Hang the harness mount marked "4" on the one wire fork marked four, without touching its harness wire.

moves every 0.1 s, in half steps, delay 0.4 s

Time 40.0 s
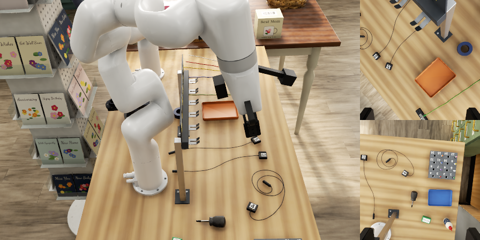C542 R533632398520598501505500400089e449611464 L522661535499595470430521568089e444610626

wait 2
R502504498500502500500
R504510496502508502500
R506518494504512504500e501498488
R510526495506516504500e501496484
R515532493508520505500e501496482
R519540493508526507500e506496480
R519548491507530509500e508496477
R523554494507534511500e508496475
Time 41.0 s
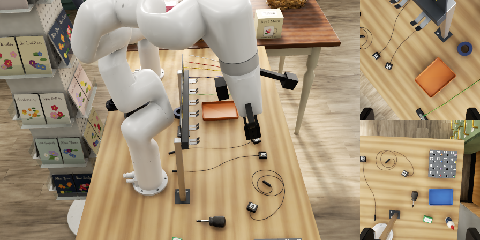C542 R534634397519598501500501400089e449611463 L522661535499595469430521568089e444610626

R527562494507538513500e512496471
R528570496505540514500e516496471
R528574500503542516500e518496471
R530582504501546518500e522496472
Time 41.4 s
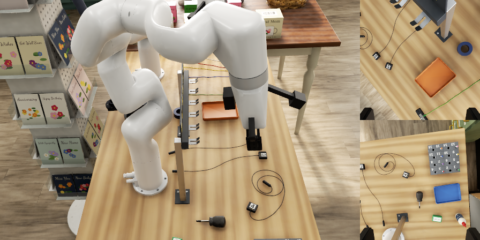C542 R537642395515599503483506402089e450610459 L522661535499595469430521568089e444610626

R529588510499548518500e526498474
R529590512495548518500e528498476
R527594518491550519500e532500478
R524596522487550519500e536500481
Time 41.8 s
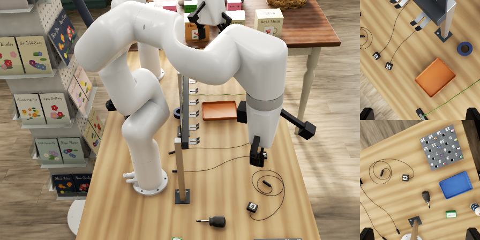C542 R543656395506600505456507411089e454609453 L522661535499595469430521568089e444610626

R522598526485550519500e539502485
R518598527481550517500e541502489
R514596531477548514500
R509594535473546512500
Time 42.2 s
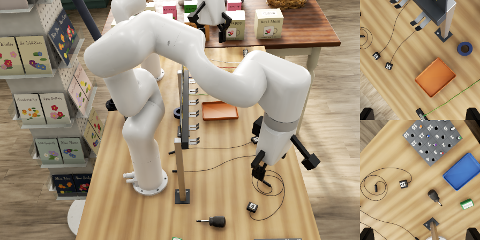C542 R548674397493600502428496431089e460609447 L522661535499595469430521568089e444610626

R505590535469544510500
R501584534467542508500
R500580532465540505500
R496576530466538501500e539508521
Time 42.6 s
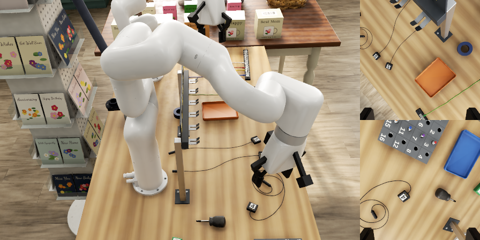C542 R552694403480598494410479462089e468609445 L522661535499595469430521568089e444610626

R494568530466534497500e534508529
R490560525464530495500e528508530
R488554521466528493500e526508528
R488550521469524492500e522508528
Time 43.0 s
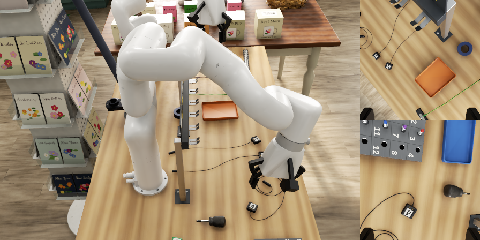C542 R553711409469593481405468497089e477611446 L522661535499595469430521568089e444610626

R489542515471522488500e518508527
R491538517473518488500
R491532513475516488500
R491526509479514490500
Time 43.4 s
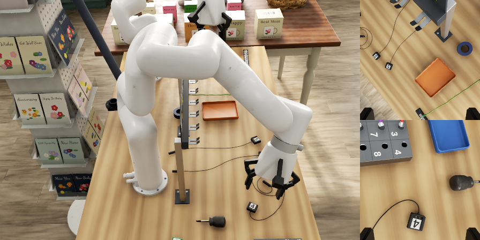C542 R551724415466588466407473525089e484613452 L522661535499595470430521568089e444610626

R493520508483512489500e508506523
R493516508487510491500
R494512506488506493500
R498508504490504495500
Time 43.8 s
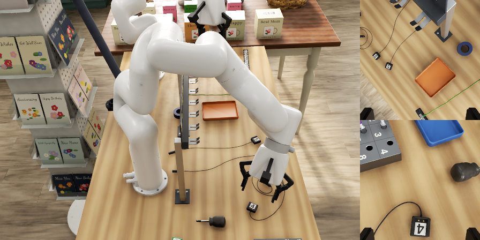C542 R549732418466582455410487542089e488614457 L522661535499595470430521568089e444610626

R498506502
R500502500498502498500
hold
hold
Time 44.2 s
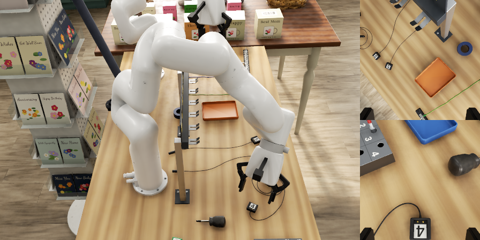C542 R548736419468579448413497549089e489615461 L522661535499595469430521568089e444610626

R498510498500500500460
R498522496500500500460
R496532496500500500460
R498532496
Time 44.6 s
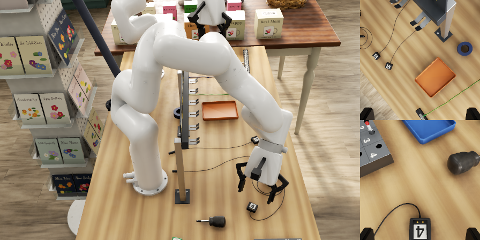C542 R548737419469579447414500551089e490616462 L522661535499595469430521568089e444610626

R498528498500500500460
R496520498500500500465
R500510500
hold
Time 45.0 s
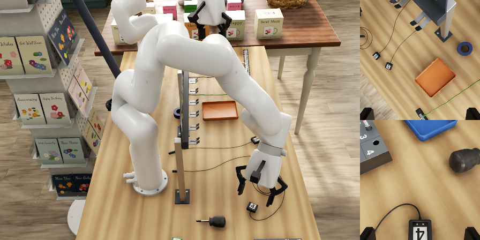C542 R547740419468578447414500551084e492617463 L522661535499595469430521568089e444610626

hold
hold
hold
hold
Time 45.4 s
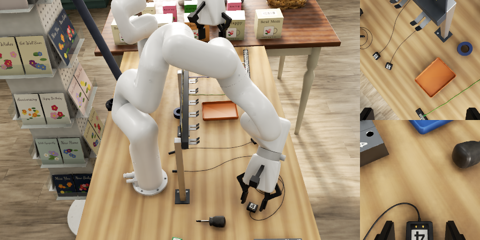C542 R547745418468578446414500551050e495619465 L522661535499595469430521568089e444610626

R500500500500500500460
R500500500500500500460
R500500500500500500460
hold
R500500500500500500464
hold
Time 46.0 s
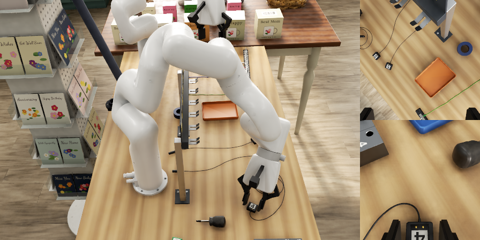C542 R547745418469578447414500551041e495619465 L522661535499595469430521568089e444610626

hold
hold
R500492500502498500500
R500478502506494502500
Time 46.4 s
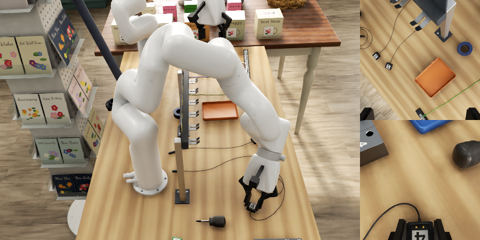C542 R547745418469578447414500551029e495619465 L522661535499595469430521568089e444610626

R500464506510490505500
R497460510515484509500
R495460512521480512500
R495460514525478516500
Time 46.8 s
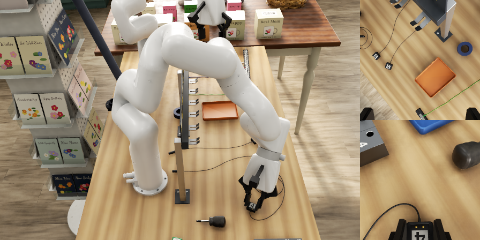C542 R547744418469579447413500550029e495619465 L522661535499595469430521568089e444610626

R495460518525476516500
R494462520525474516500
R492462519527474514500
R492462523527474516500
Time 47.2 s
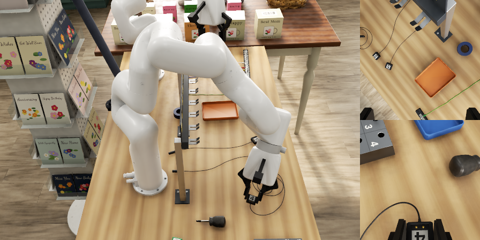C542 R546736420470583453408489538030e487614459 L522661535499595469430521568089e444610626

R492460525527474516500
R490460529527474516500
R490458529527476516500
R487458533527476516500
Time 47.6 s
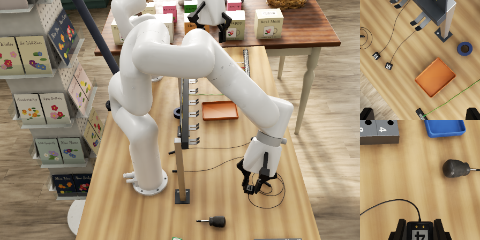C542 R545728424469588463405474517029e479611453 L522661535499595469430521568089e444610626

R487460535527474516500
R487460535527474516500
R485458537527474516500
R483458539527474516500
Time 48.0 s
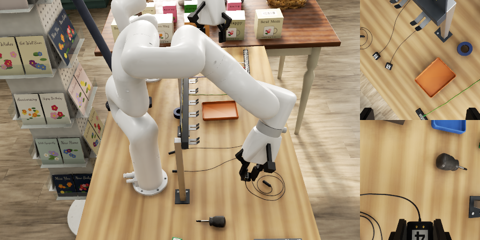C542 R543719430465590474408463494029e473610449 L522661535499595469430521568089e444610626

R483460541525474516500
R483460543525474516500
R483458541527476516500
R481460541527476516500
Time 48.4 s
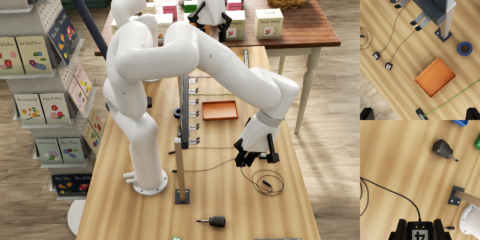C542 R540711438460590484415457469029e469609446 L522661535499595469430521568089e444610626

R481462543527474516500
R479464543527474518500
R479464543527474518500
R479466543527474516500
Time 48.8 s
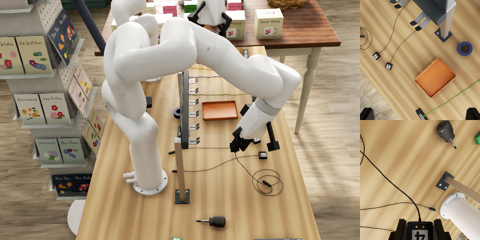C542 R536703446453588492428456447029e467609445 L522661535499595470430521568089e444610626

R479466543527474516500
R479468541527474516500
R477470540527474516500
R477470540527474516500
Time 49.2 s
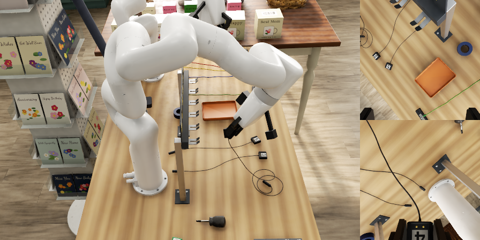C542 R532695455444583499444461427029e467609446 L522661535499595470430521568089e444610626

R477472538525476516500
R479474537527476516500
R477476536527474516500
R475476536527474516500
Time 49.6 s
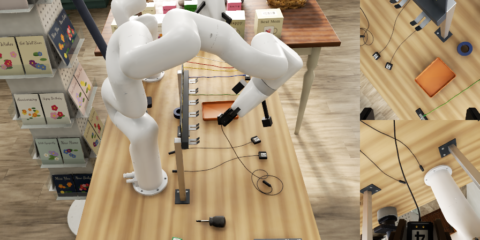C542 R527689463436577502463472411029e469609447 L522661535499595470430521568089e444610626

R473476536523476516500
R473476534521480514500
R475478532515484509500
R478482524510490507500
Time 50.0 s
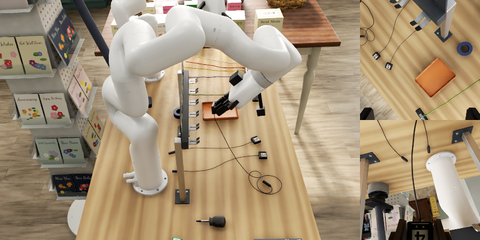C542 R523683471428569504482487402029e471609450 L522661535499595470430521568089e444610626

R485488515
hold
R498500502
hold
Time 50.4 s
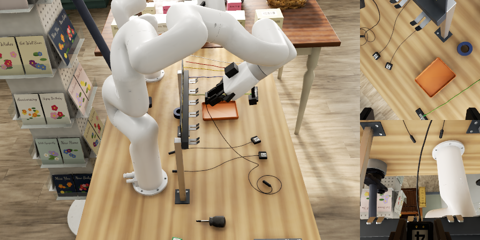C542 R517679478422563502496499400029e472610452 L522661535499595469430521568089e444610626

hold
hold
hold
hold
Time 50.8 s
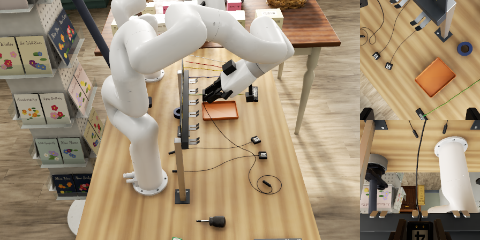C542 R516678479421562502497500400029e472609451 L522661535499595469430521568089e444610626

hold
hold
hold
R490500499
